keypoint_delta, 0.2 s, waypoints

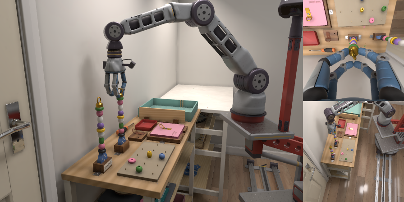R -151 208 996, 0 100 0, -33 0 -94, 18, tips 18 -17 147, 18 18 146, -18 7 143, -18 -7 143. Base. Camera 1243, 0 24 97, 100 1 0

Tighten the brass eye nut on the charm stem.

R506500507505500479495500520t500507498i500489496m500499500r500501500 B500500500
